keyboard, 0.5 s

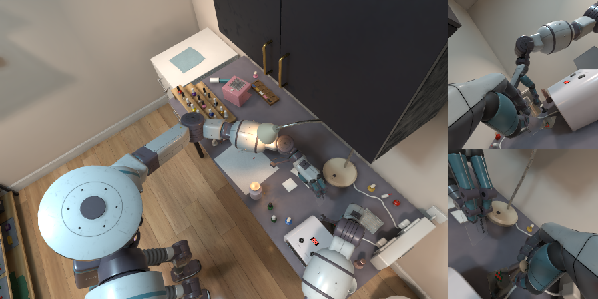R 327 1249 346, -2 100 0, 67 1 74, 23, tips 21 35 153, 34 79 155, 8 79 155. L 227 1216 473, 38 79 -49, -48 62 62, 0, tips 23 -54 150, 32 -69 154, 8 -67 153. Base. Camera 1339, -13 85 51, 99 16 0

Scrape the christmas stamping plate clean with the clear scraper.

R> x15 L> d24 f4 s12 e4
